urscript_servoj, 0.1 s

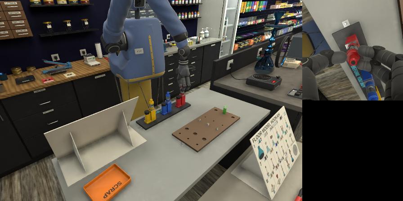R joints 136 -3 -130 126 -33 17 -135, 511 109 140, 0 0 -100, 97 -24 0, 18, tips 0 -22 158, 15 18 160, -15 18 160. Torso joints 688. Base. Camera 1379 -538 640, -80 37 -48, 44 89 -5
servoj([2.3649, -0.0550, -2.2603, 2.1989, -0.5766, 0.2954, -2.3493])
rq_move(225)
set_thumb([0.000, -0.022, 0.158])
set_index([0.015, 0.018, 0.160])
set_middle([-0.015, 0.018, 0.160])
set_torso([0.688])
set_base([0.000, 0.000, 0.0000])

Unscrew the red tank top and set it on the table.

servoj([2.3819, -0.0684, -2.2808, 2.2001, -0.5429, 0.2972, -2.6234])
rq_move(250)
set_thumb([0.000, -0.018, 0.156])
set_index([0.015, 0.014, 0.158])
set_middle([-0.015, 0.014, 0.158])
set_base([0.000, 0.000, -0.0001])
